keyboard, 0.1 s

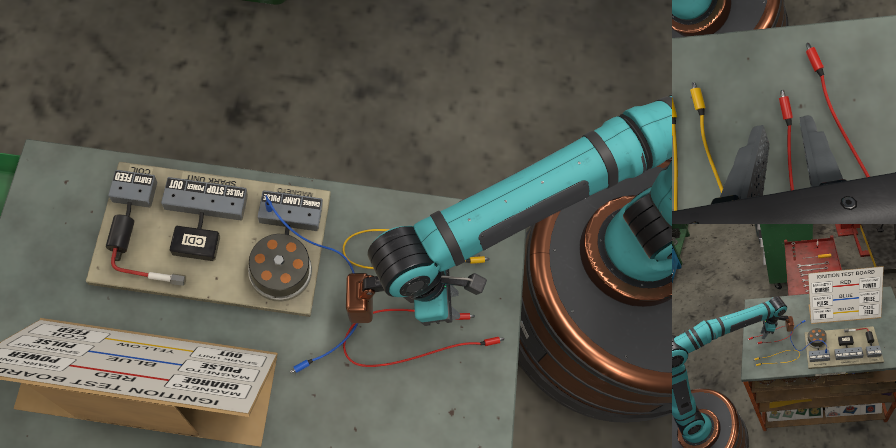R 213 1358 431, 44 90 0, 1 0 -100, 29. Base. Camera 1436, 1 92 39, 100 -1 0

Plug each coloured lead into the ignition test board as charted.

> d5 f14
